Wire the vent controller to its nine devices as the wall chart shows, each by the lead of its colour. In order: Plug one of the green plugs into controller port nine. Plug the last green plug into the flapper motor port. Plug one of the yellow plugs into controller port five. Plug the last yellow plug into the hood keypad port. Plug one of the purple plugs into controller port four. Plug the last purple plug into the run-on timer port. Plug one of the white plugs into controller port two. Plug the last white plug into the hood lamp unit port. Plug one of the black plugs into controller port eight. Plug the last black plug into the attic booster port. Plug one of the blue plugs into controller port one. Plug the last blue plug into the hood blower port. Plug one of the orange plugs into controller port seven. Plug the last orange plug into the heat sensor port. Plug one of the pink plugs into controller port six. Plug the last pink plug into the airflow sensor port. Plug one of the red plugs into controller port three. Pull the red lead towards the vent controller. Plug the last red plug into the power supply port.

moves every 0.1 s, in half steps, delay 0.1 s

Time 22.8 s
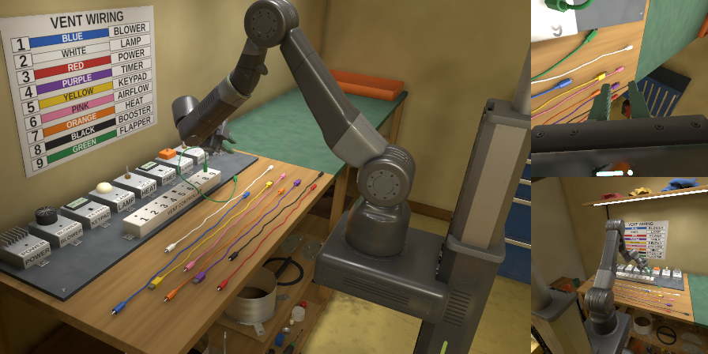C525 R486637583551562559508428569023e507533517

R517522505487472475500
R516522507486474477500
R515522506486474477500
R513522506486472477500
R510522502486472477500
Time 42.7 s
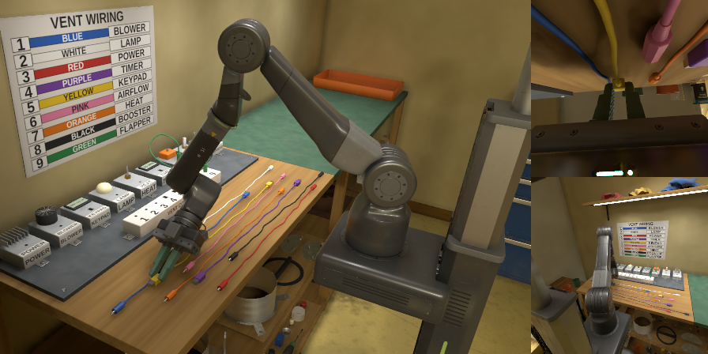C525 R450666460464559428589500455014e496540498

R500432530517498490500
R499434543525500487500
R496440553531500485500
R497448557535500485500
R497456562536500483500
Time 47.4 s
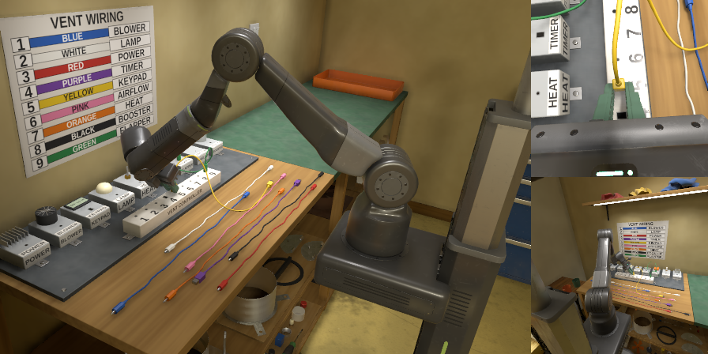C525 R444658549526580554590500456014e490547497

R504502502
R504498502
hold
R502496501
hold
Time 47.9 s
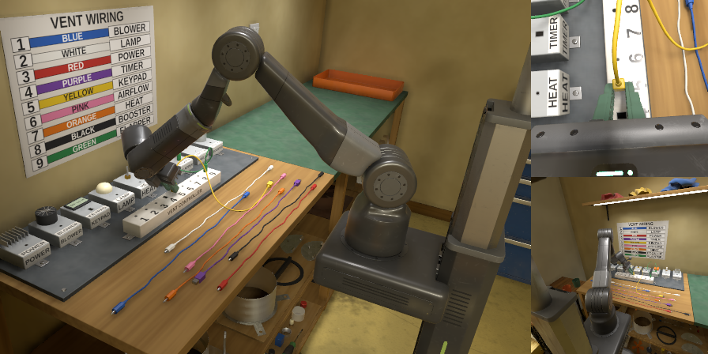C525 R444658549526581553590500456014e491547498

hold
R502498501
R502500501500500500510
R502500501500500500508
hold
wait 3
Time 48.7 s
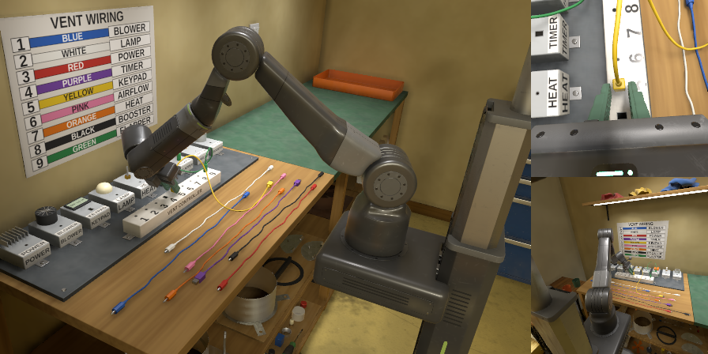C525 R444659549526581553590500456022e491547498

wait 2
R499488493
R496476485
R490456472
R486440463
R482424457499498497500
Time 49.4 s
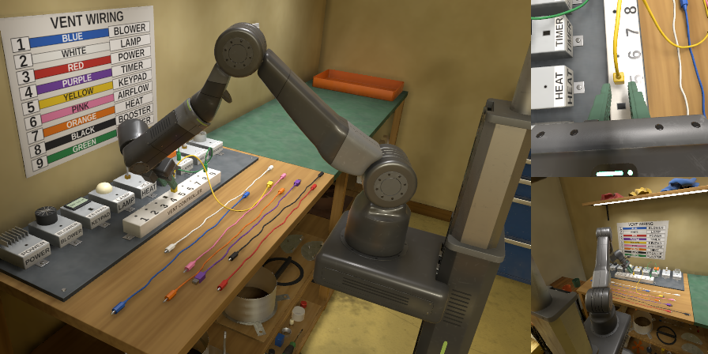C525 R441650544526581553590500456022e493543494

R485418459498494495500
R495418467494488489500
R505424478492482483500
R515438491492478479500
R523452501491476476500
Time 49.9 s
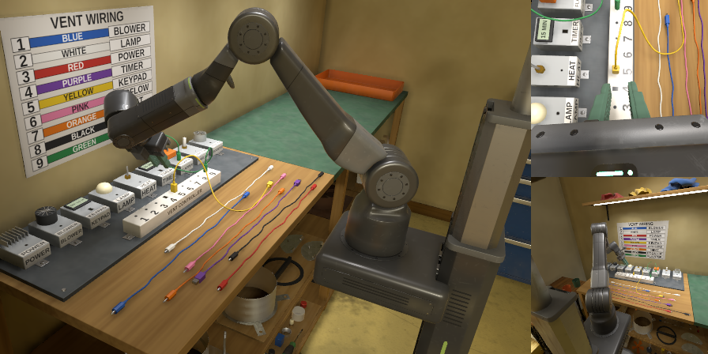C525 R440630536528581552594487469022e500535490

R532472512490474474500
R539488521490474474500
R542496525490474474500
R543496527489474475500
R544498528489472475500
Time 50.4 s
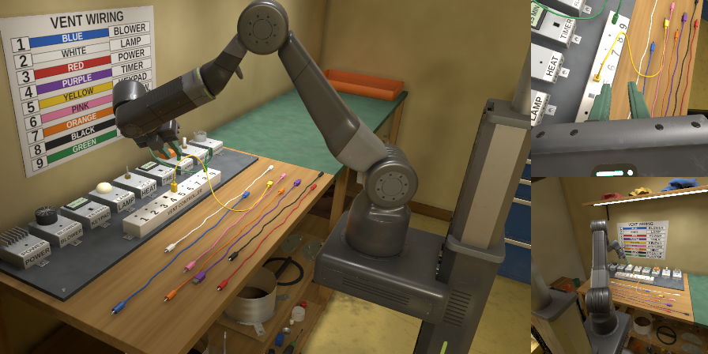C525 R450627541535578552593463494022e504530492

R545498526492472474500
R543498526492472474500
R541498527490474474500
R543500527490474474500
R543502527490472474500
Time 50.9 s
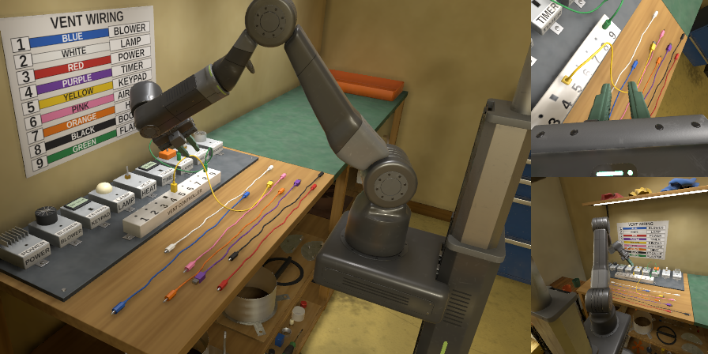C525 R461627548539575554579443521022e508527495

R542504525489472475500
R540506524489474475500
R542508525490474474500
R541512527490472474500
R539512526491472476500
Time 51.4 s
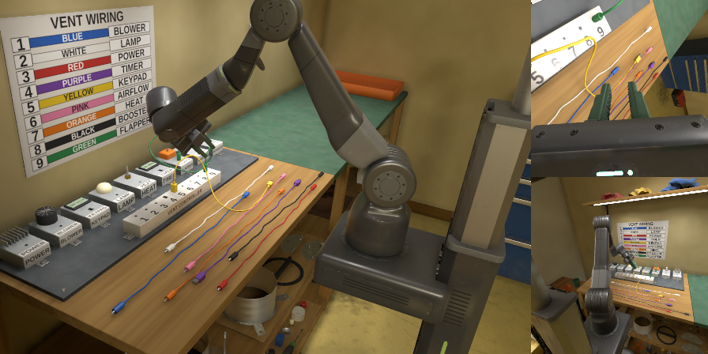C525 R471629555543571557555430546022e510526499

R540514524491474476500
R540514524490474474500
R539516526490472474500
R537516525490472474500
R537514525490472474500
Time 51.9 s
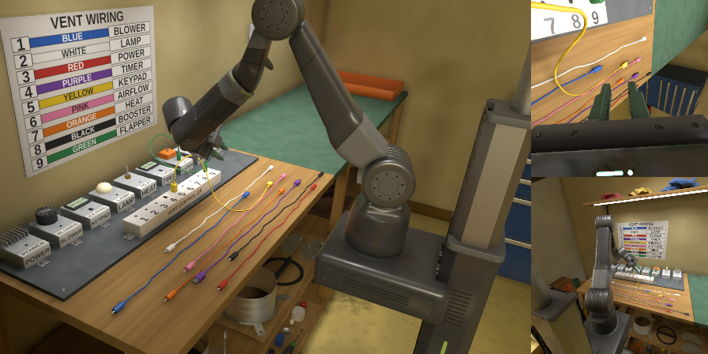C525 R481633561544566561524426563022e511526502

R537514525489472475500
R540514524491474476500
R540516524491474476500
R537516525490472474500
R537514525490472474500
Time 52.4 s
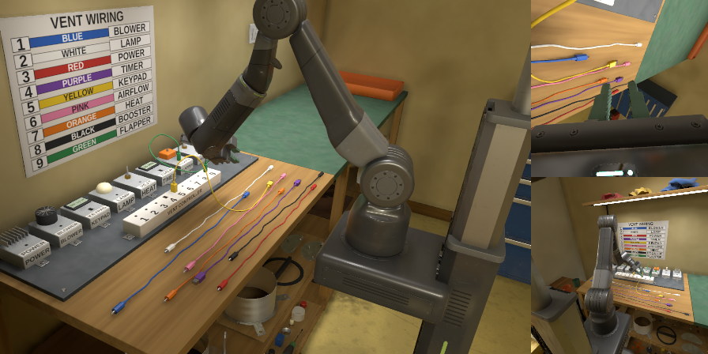C525 R491638568543562566490431572022e512526507

R537516525489474475500
R538516523489474475500
R537516525490472474500
R537516525492472474500
R536516522492472474500
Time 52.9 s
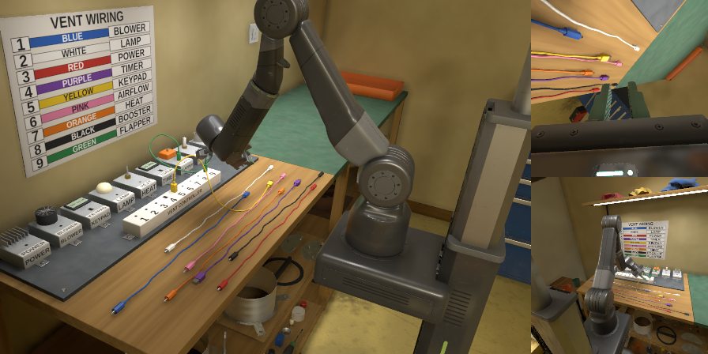C525 R501643575540559571453447570022e513527513

R532518521489472475500
R531522520489472475500
R527524518489474475500
R522526514490474474500
R519530511490472474500
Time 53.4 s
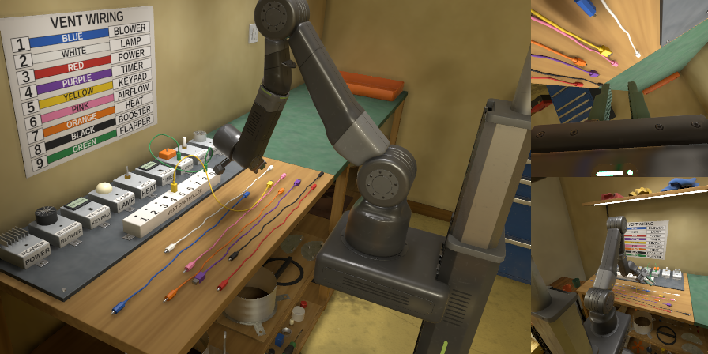C525 R508648580536557574429466561022e513529520

R518532510491472476500
R517532512491472476500
R517532512489474475500
R514532508489474475500
R515530506490476478500
